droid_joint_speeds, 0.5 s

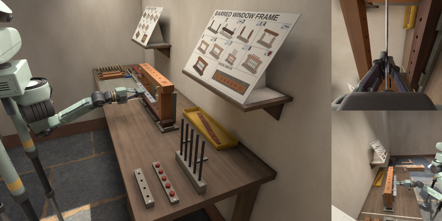R joints -113 49 93 138 -22 -33 59, 721 191 158, 100 0 0, 0 0 -100, 5. Torso joints 609. Base. Camera 444 -871 622, 33 81 -48, 93 -38 0

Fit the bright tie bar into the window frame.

[-0.01, -0.03, 0.05, -0.04, 0.04, 0.05, 0.02, 1.00, 0.000, 0.000, 0.000, 0.000]
